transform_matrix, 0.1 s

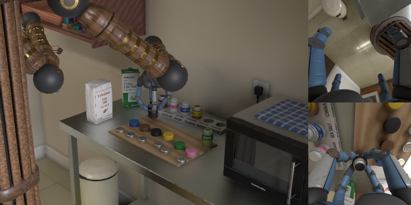R 663 -190 72, 0 0 -100, -59 80 0, 38, tips 0 -29 178, 29 0 178, 0 29 178, -29 0 178. L 440 271 162, 0 0 -100, 0 -100 0, 195, tips 0 110 179, 110 0 179, 0 -110 179, -110 0 179. Camera -1085 -1247 988, 78 47 -40, 52 -86 0
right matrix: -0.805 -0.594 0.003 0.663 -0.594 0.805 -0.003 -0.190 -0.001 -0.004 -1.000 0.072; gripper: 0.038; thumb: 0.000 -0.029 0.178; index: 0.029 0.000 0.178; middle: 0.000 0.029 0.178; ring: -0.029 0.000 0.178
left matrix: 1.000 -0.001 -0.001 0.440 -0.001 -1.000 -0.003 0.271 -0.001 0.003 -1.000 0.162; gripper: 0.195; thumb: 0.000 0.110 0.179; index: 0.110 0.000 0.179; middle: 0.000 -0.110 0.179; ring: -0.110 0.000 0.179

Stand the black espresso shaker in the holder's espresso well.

right matrix: -0.805 -0.593 0.000 0.660 -0.593 0.805 -0.002 -0.236 0.001 -0.001 -1.000 0.085; gripper: 0.024; thumb: 0.000 -0.017 0.171; index: 0.011 0.000 0.169; middle: 0.000 0.010 0.169; ring: -0.011 0.000 0.168
left matrix: 1.000 0.001 -0.001 0.439 0.001 -1.000 -0.003 0.271 -0.001 0.003 -1.000 0.162
